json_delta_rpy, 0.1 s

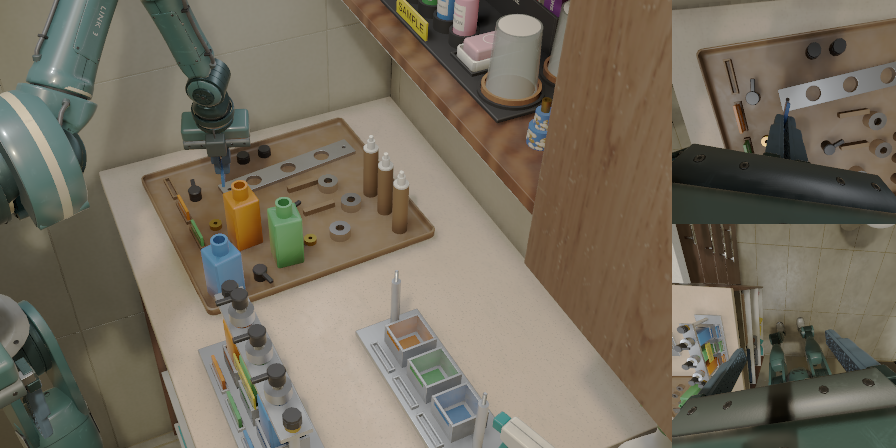R 416 -9 353, 0 0 -100, 0 -100 0, 110. L -96 567 89, -17 12 -98, 58 82 0, 4. Base. Camera 989 -34 1063, -58 46 -67, 63 78 -2

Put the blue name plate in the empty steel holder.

{"left": {"position": {"x": 21.4, "y": 7.8, "z": 7.1}, "rotation": {"roll": -0.2, "pitch": 0.2, "yaw": -5.8}, "grip": 0.00}}
